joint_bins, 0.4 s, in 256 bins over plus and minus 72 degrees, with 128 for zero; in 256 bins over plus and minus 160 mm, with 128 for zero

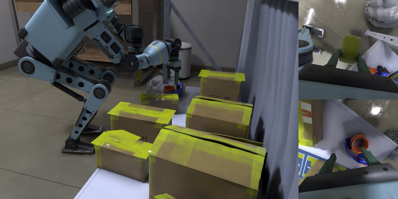R joints 77 -6 -38 78 16 -105 13, 567 -2 426, 2 4 -100, -46 89 2, 78. L joints 62 49 -53 139 43 -102 -13, 347 208 451, 0 -1 -100, 99 13 0, 48. Torso joints 111. Base. Camera 465 -1380 899, -2 92 -40, 100 2 0

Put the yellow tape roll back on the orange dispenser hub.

112 153 135 178 151 125 105 255 128 128 128 128 128 128 128 89 128 128 128 128
